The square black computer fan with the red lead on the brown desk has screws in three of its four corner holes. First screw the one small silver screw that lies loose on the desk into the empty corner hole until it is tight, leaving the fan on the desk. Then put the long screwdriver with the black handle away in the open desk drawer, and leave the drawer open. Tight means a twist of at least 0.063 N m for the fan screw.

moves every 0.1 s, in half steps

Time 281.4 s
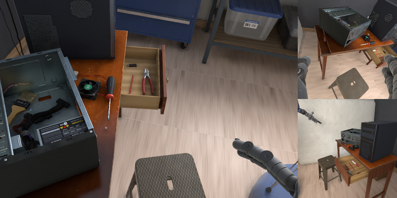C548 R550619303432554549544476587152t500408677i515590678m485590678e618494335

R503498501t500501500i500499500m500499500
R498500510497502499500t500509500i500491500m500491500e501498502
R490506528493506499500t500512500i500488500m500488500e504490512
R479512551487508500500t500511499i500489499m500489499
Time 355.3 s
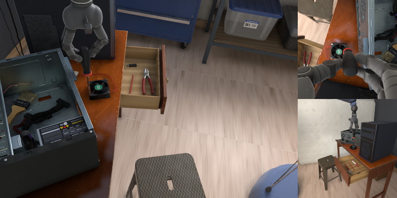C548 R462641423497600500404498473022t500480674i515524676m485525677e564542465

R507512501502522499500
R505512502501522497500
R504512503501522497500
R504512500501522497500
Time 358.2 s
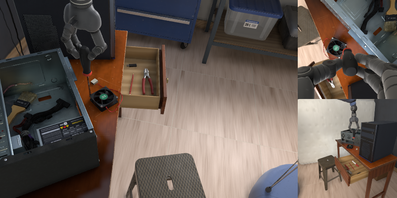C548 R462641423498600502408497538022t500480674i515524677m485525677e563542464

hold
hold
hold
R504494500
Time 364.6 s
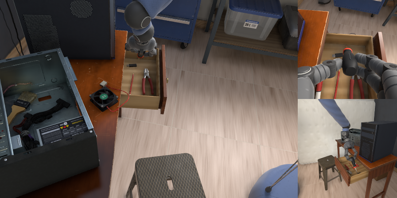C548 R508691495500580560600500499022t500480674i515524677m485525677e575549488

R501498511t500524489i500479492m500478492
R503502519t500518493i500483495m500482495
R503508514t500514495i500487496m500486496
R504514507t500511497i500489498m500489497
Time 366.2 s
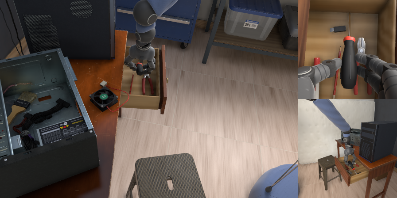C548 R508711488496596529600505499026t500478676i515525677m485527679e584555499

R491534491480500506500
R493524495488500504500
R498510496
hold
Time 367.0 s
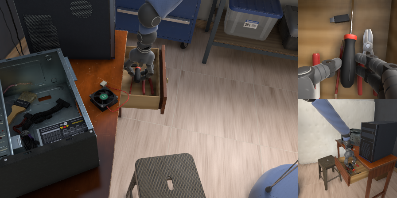C548 R506719486490598518599510499027t500477676i515525677m485527679e586557501

R501490502
R501492502499500498500
hold
R500496500
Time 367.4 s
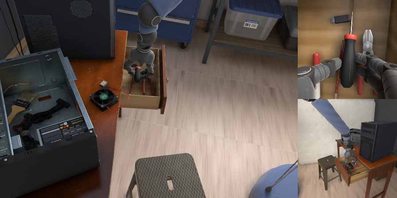C548 R506718486490598518599510500027t500477676i515525677m485527678e586556501

hold
R500496500496500497500
R502498499491500496500
R506500499486502494500
R507502501483502493500
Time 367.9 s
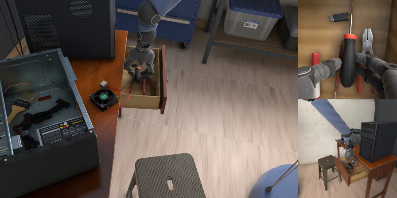C548 R507719485492599513600508499027t500476676i515524677m485527678e587556502

R507502501483500493500i500495499m500492498
R504502500484500495500
R504502498487500496500
hold
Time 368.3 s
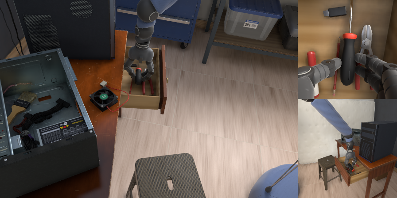C548 R507720485496600503600504498027t500476676i515524677m485527679e588557503

R504498500496500500500
hold
hold
R501496497500500500500t500506498i500497500m500494498
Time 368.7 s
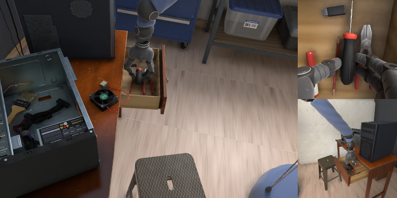C548 R508720485497600501600503498027t500476676i515524677m485528679e588557503

Rt500502500i500499500m500498500
Rt500499500i500501500m500501500
Rt500498500i500502500m500502500
Rt500497500i500503500m500504500
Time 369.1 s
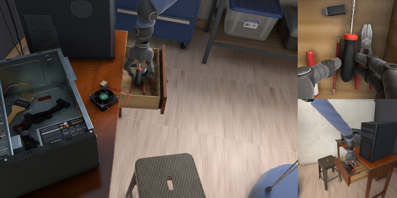C548 R508721485497600501600503498029t500475676i515525677m485529679e588557503

Rt500495500m500502499
Rt500496500
hold
R503494501501500502500
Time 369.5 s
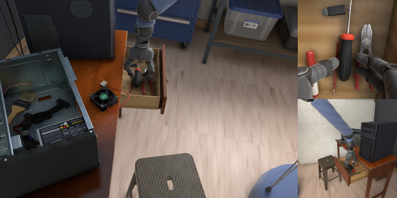C548 R508721485497600501600503498036t500470676i515528677m485530678e588557503

R504488500501500506500t500499500i500501500
R508480498500500509500i500501501m500499500
R508466498500500509500i500501501
R507448496499500507500
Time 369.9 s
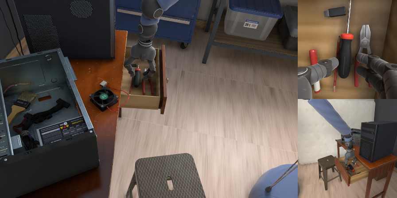C548 R508717485491600501600509498038t500469677i515529678m485530678e592554507

R510426488497500508500
R512406485494500510500
R519396484492500511500
R521394480490500512500t500495500i500505500m500505500
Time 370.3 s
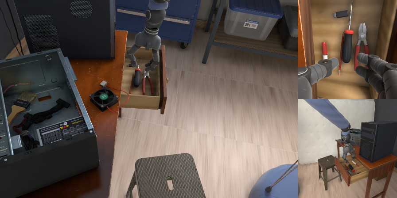C548 R510699482484599498599516498038t500469677i515529678m485530678e605548519

R526394476489500514500t500489500i500512500m500511500
R529398474489500519500
R534408474490498523500i500507500
R536418475488498524500
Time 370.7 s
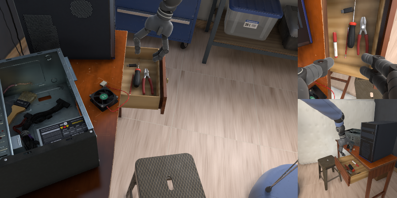C548 R516677477470595491596529497058t500459677i515540678m485540678e625542531

R530436480488500520500e584506540
R520458485491500514500e557518527
R509480491
hold
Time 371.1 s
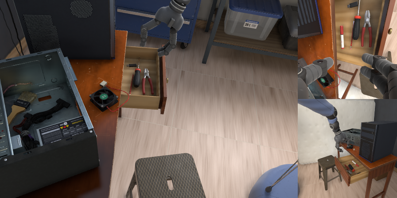C548 R520668473460591486592539495059t500458677i515540678m485540678e638542537

hold
hold
hold
R503496501
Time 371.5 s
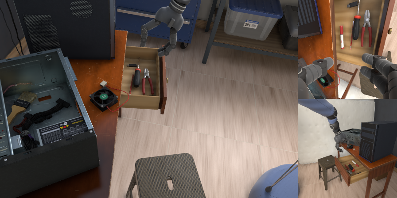C548 R520668473461591486592539495059t500458677i515540678m485540678e639542537

hold
R501496502
hold
R502496499
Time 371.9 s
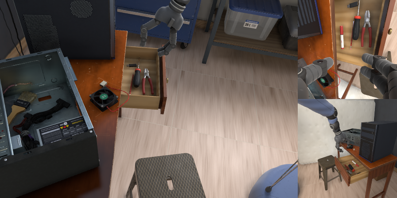C548 R520668474461591486592539495059t500458677i515540678m485540678e639542537

hold
hold
hold
hold
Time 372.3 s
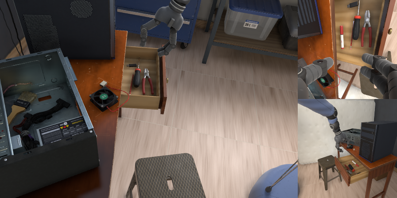C548 R520668473461591486592539495059t500458677i515540678m485540678e639542537

hold
hold
hold
hold
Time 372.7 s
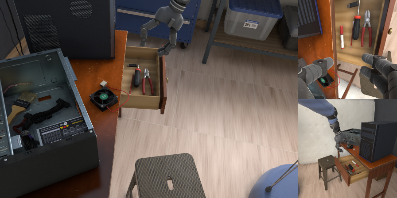C548 R520668473461591486592539495059t500458677i515540678m485540678e639542537

done
